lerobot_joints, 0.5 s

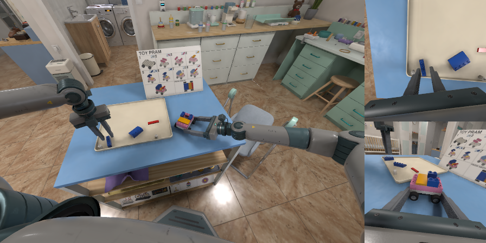R joints 70 35 -104 103 -29 0 -84, 593 68 821, 25 91 -34, 96 -26 0, 95. L joints 91 84 -100 129 -96 82 83, 408 449 861, 0 0 -100, 61 -79 1, 30. Torso joints 656. Base. Head 12 49. Camera 130 18 1379, 64 13 -75, 20 -98 0
{"right_j1.pos": 70.0, "right_j2.pos": 35.0, "right_j3.pos": -103.9, "right_j4.pos": 103.3, "right_j5.pos": -29.3, "right_j6.pos": 0.3, "right_j7.pos": -83.9, "right_grip.pos": 74, "left_j1.pos": 91.0, "left_j2.pos": 84.2, "left_j3.pos": -100.3, "left_j4.pos": 129.0, "left_j5.pos": -95.9, "left_j6.pos": 82.3, "left_j7.pos": 83.1, "left_grip.pos": 23, "t1.pos": 656.2, "forward.pos": 0.0, "left.pos": 0.0, "turn_left.pos": 0.0, "pan.pos": 11.6, "tilt.pos": 48.7}

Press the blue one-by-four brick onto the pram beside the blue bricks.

{"right_j1.pos": 70.3, "right_j2.pos": 34.9, "right_j3.pos": -104.3, "right_j4.pos": 103.3, "right_j5.pos": -29.2, "right_j6.pos": -0.1, "right_j7.pos": -83.8, "right_grip.pos": 66, "left_j1.pos": 90.9, "left_j2.pos": 85.4, "left_j3.pos": -100.1, "left_j4.pos": 128.9, "left_j5.pos": -96.1, "left_j6.pos": 82.7, "left_j7.pos": 83.1, "left_grip.pos": 23, "t1.pos": 656.1, "forward.pos": 0.0, "left.pos": 0.2, "turn_left.pos": 0.0, "pan.pos": 11.5, "tilt.pos": 48.7}
